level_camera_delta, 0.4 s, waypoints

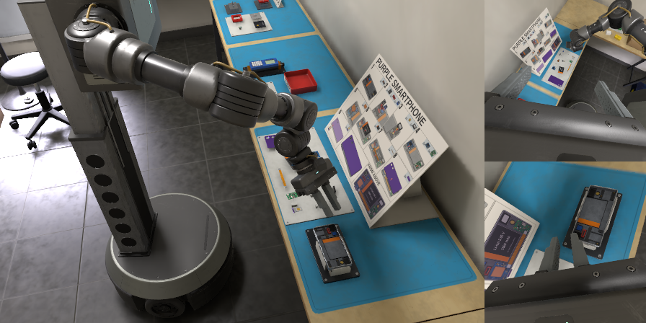R 169 892 739, 46 73 -52, -75 0 -66, 20. L -48 355 1233, 37 66 -65, -89 6 -44, 110. Base. Camera 958, -5 69 72, 100 7 0

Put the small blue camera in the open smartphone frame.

R511503535499441499500 L500500500 B500500500
